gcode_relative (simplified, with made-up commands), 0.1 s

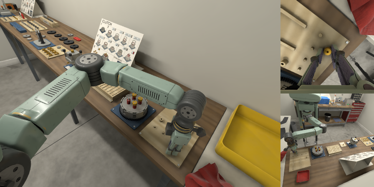R 683 -149 30, 0 0 -100, -73 -68 0, 25. Base. Camera 378 -246 547, 52 54 -66, 76 -64 8

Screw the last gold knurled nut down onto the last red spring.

G91 G1 X0.0 Y0.0 Z0.0 A0.0 B0.0 C0.3 S13.4
